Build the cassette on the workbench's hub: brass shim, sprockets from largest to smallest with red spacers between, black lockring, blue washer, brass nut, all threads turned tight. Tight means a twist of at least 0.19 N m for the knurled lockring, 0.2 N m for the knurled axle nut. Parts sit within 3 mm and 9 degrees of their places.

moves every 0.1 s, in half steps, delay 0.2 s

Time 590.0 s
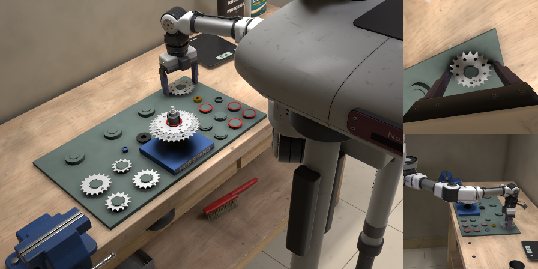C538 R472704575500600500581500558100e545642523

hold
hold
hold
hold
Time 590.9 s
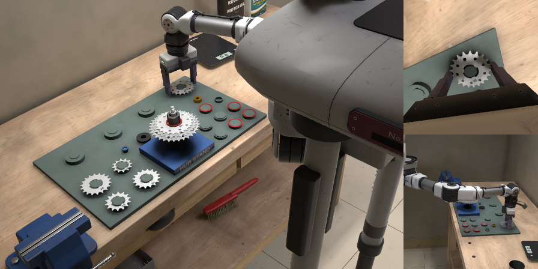C538 R472702575500600500581500558087e546641523

R499448425e536464494
R500448411
R499450405
R501450404
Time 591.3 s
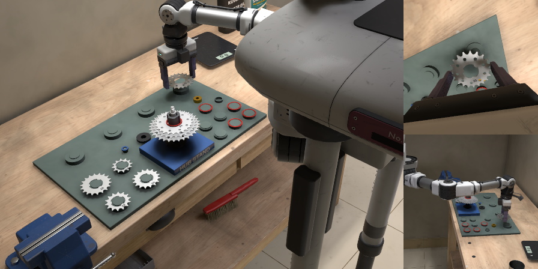C538 R472692565500600501581500558087e552635522

R501450404e522466491
R499450405
R499450403
R501450402
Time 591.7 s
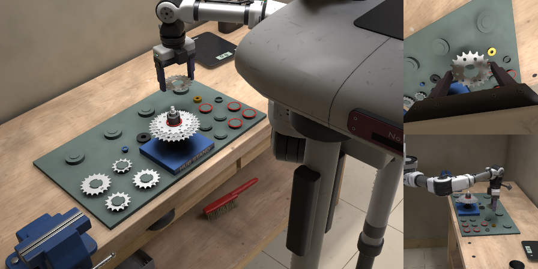C538 R472681545500600501581499558087e559629520

R501450404e507466491
R501452404497500499500e502464490
R500460400e499468492
R500472400e493476494
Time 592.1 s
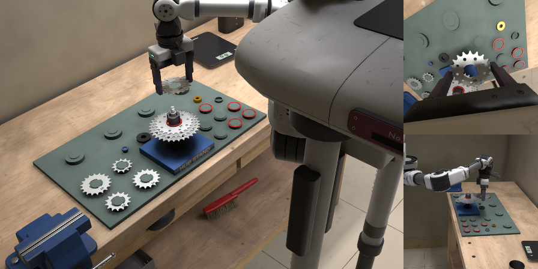C538 R472671525500600501581499558087e562622518

R500492416e490486498
R499514435e492498501
R499534461e495510504
R498544486e496518506
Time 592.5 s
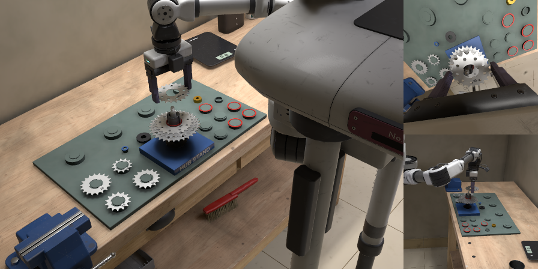C538 R472665505500600501581499558087e561617516

R499536498e500516504
R499522498
R500512500
R500506500
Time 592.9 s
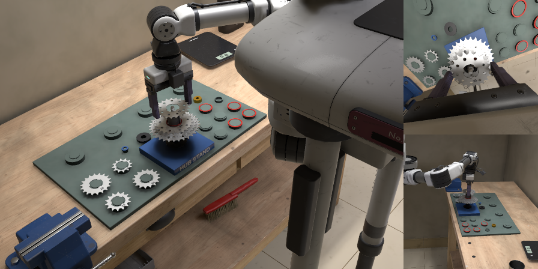C538 R472673501500600500581500558087e560619517

R500504500
hold
hold
hold
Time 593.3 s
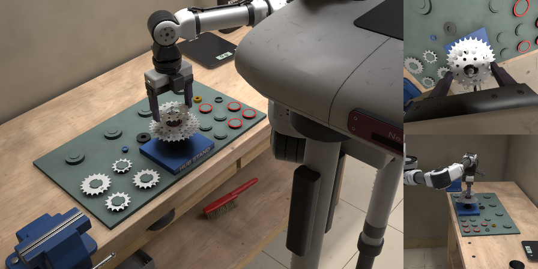C538 R472675500500600500581500558087e560620518

hold
R500502500497500497500
R500506500491500493500
R500508500487500490500
R500510500488500492500
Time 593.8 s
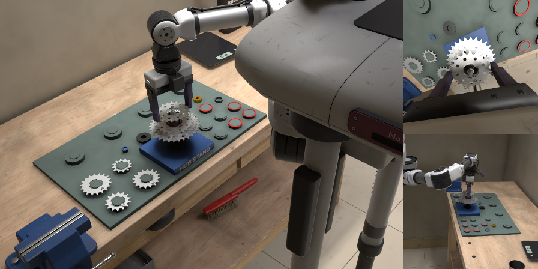C538 R472675500502600498581500558087e560620518

R499508498491500495500
R501504497
hold
R502502499503500501500
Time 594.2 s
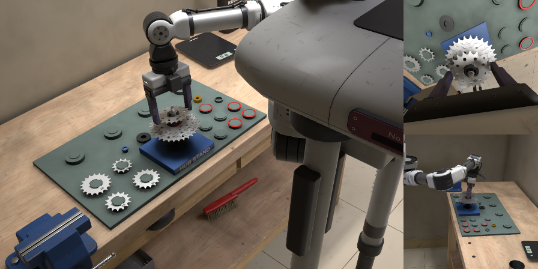C538 R472677500507599490581500558087e557623519

hold
R500504500503500503500
R500504500507500506500
R500506500509500507500
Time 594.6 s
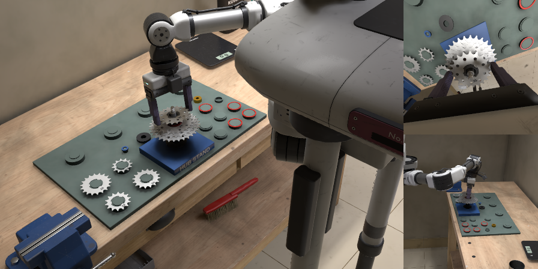C538 R472677500506599492581500558087e557623519

R498506501510500509500
R499508503509500505500
R499508503506500504500
R500508500
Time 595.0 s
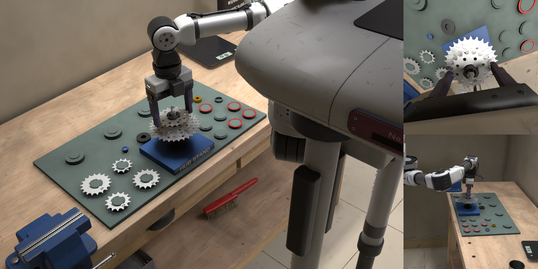C538 R472679500501600498581500558087e559623518

R500508500
R500508500
R500506500
R500504500
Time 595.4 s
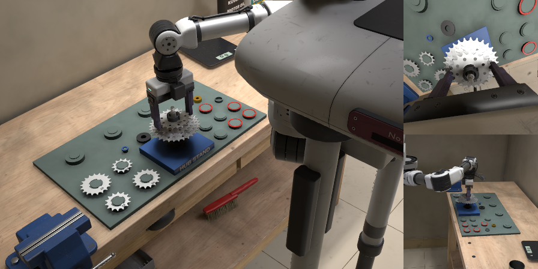C538 R472680500500600500581500558087e560623518

hold
hold
R500500500500500500510
hold
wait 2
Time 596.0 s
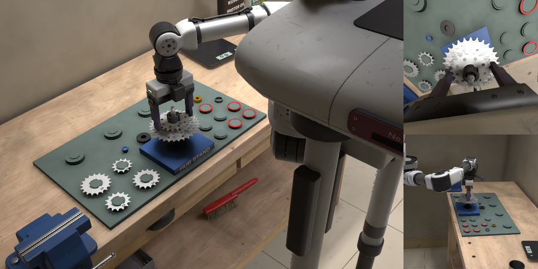C538 R472681500500600500581500558087e560624519

R500498500
R500482500e500482496
R500462500
R501440502
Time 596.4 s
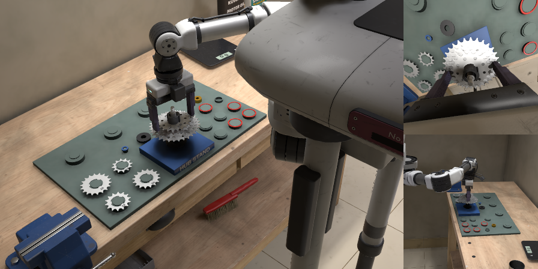C538 R472681500500600500581500558097e560624519

R505426502
R523438514
R545462529500498500460
R568488543500496500460e571508479
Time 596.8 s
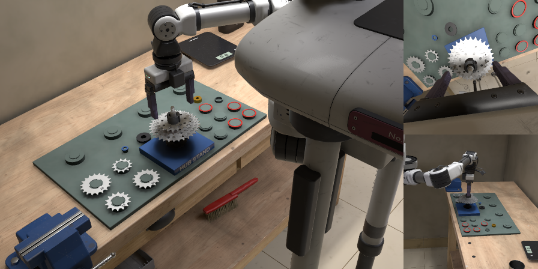C538 R472669501500600500581500558097e561618517

R582508552499496498460e585522475
R583530554499496498500e584534474
R578548552500496500500e577542472
R574562547502494499470e573548472
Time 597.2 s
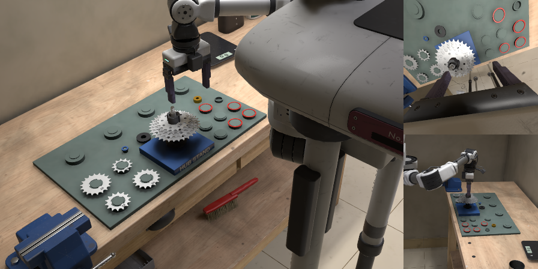C538 R488666510500600500580500560090e579622511

R570570544e564550471
R567572541500496500500e560550468
R564574540500496500500e553546467
R551570533502496499500
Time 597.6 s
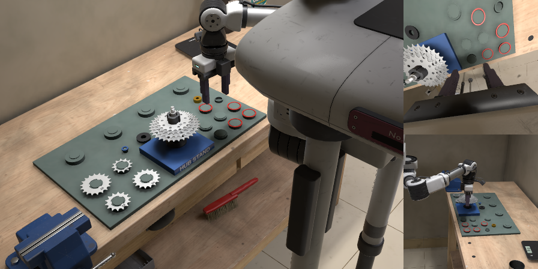C538 R502678519500600500578500563057e590630507

R531564522
R515546509
R505530502
R500516500500500500500
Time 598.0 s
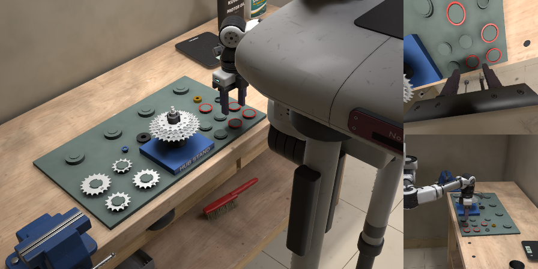C538 R513693526500600500576500565052e599639501

R500508500
hold
hold
hold
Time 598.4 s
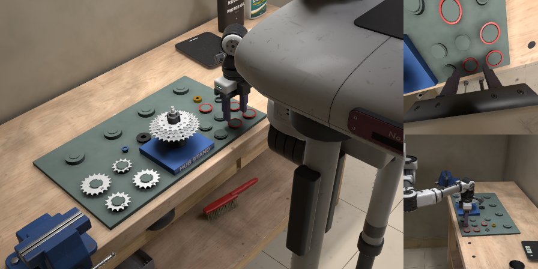C538 R513697526500600500576500565052e599642501

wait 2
R500518500
R499534498
R499534498
R500524500e500504500
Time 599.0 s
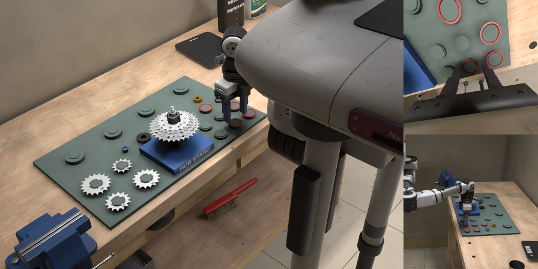C538 R513700526500600500576500565052e600643501

R500514500
R500508500
hold
hold
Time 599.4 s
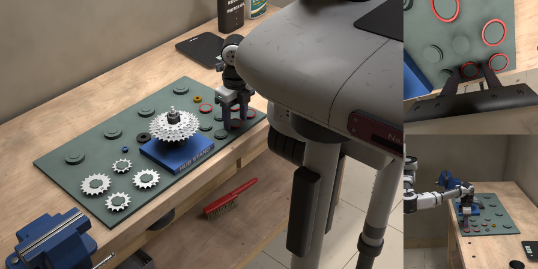C538 R513704526500600500576500565052e600645501

R500500500500500500470
hold
hold
hold
hold
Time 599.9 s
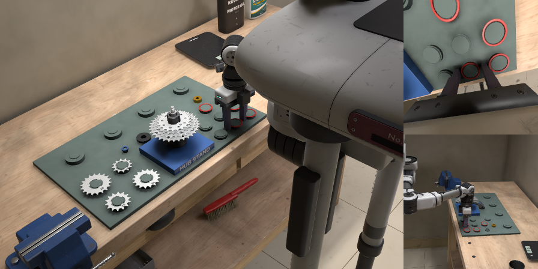C538 R513705526500600500576500565043e600645501

hold
R500496500
R500478500
R503456501
R510428504
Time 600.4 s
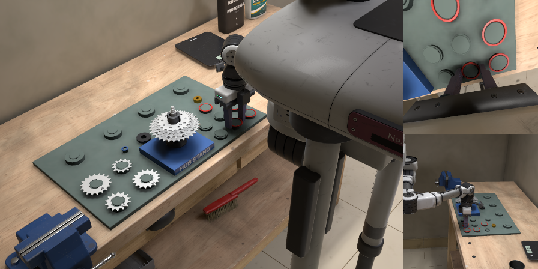C538 R513704526500600500576500565041e600645501

R517406510
R518396512e507448491
R512396508e498444494
R491406495e484446504
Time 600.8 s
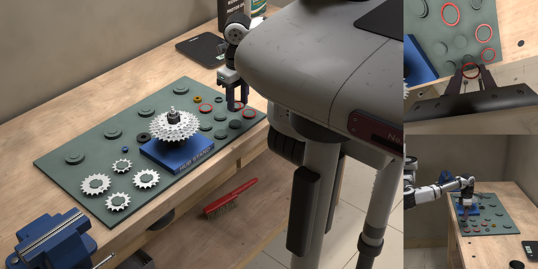C538 R516687527500600500576500565041e601639500

R465420478e469450515
R436446461e451456529
R418472448e438466539
R409488443e429474543
